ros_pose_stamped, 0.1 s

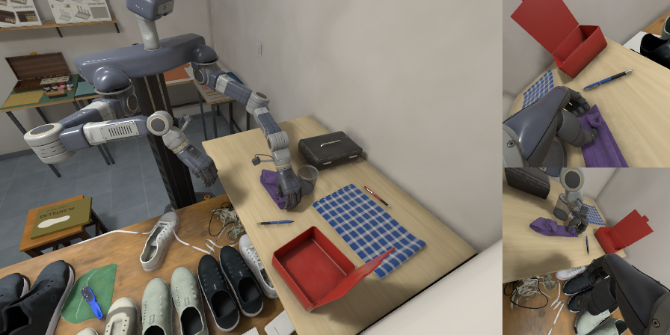R 499 -149 138, 0 1 -100, 92 39 0, 40, tips 15 20 124, 21 75 126, 4 74 125, -13 75 121, -28 77 109. L 718 50 17, 0 0 -100, -93 37 0, 40, tips 14 -19 125, 21 -74 126, 4 -73 125, -12 -73 122, -28 -76 109. Base. Camera 1007 -451 722, -50 53 -68, 72 69 2
right_pose: {position: {x: 0.4990, y: -0.1487, z: 0.1378}, orientation: {x: -0.553, y: -0.833, z: -0.002, w: 0.001}}
right_gripper: {position: 0.0400}
right_thumb: {thumb_x: 0.0152, thumb_y: 0.0196, thumb_z: 0.1244}
right_index: {index_x: 0.0210, index_y: 0.0747, index_z: 0.1255}
right_middle: {middle_x: 0.0038, middle_y: 0.0744, middle_z: 0.1254}
right_ring: {ring_x: -0.0126, ring_y: 0.0749, ring_z: 0.1214}
right_little: {little_x: -0.0277, little_y: 0.0769, little_z: 0.1092}
left_pose: {position: {x: 0.7183, y: 0.0502, z: 0.0170}, orientation: {x: 0.560, y: -0.828, z: 0.002, w: 0.001}}
left_gripper: {position: 0.0396}
left_thumb: {thumb_x: 0.0144, thumb_y: -0.0190, thumb_z: 0.1247}
left_index: {index_x: 0.0209, index_y: -0.0742, index_z: 0.1257}
left_middle: {middle_x: 0.0041, middle_y: -0.0731, middle_z: 0.1254}
left_ring: {ring_x: -0.0124, ring_y: -0.0734, ring_z: 0.1218}
left_little: {little_x: -0.0279, little_y: -0.0761, little_z: 0.1094}
base: {forward: 0.0000, left: 0.0000, turn_left: 0.000}

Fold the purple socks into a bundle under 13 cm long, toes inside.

right_pose: {position: {x: 0.4994, y: -0.1485, z: 0.1378}, orientation: {x: -0.553, y: -0.833, z: -0.002, w: 0.001}}
right_gripper: {position: 0.0404}
right_thumb: {thumb_x: 0.0151, thumb_y: 0.0197, thumb_z: 0.1244}
right_index: {index_x: 0.0207, index_y: 0.0754, index_z: 0.1253}
right_middle: {middle_x: 0.0040, middle_y: 0.0753, middle_z: 0.1253}
right_ring: {ring_x: -0.0125, ring_y: 0.0745, ring_z: 0.1213}
right_little: {little_x: -0.0277, little_y: 0.0771, little_z: 0.1092}
left_pose: {position: {x: 0.7155, y: 0.0532, z: 0.0122}, orientation: {x: 0.560, y: -0.828, z: 0.002, w: 0.000}}
left_gripper: {position: 0.0310}
left_thumb: {thumb_x: 0.0154, thumb_y: -0.0250, thumb_z: 0.1247}
left_index: {index_x: 0.0209, index_y: -0.0681, index_z: 0.1257}
left_middle: {middle_x: 0.0041, middle_y: -0.0681, middle_z: 0.1254}
left_ring: {ring_x: -0.0124, ring_y: -0.0684, ring_z: 0.1218}
left_little: {little_x: -0.0279, little_y: -0.0721, little_z: 0.1094}
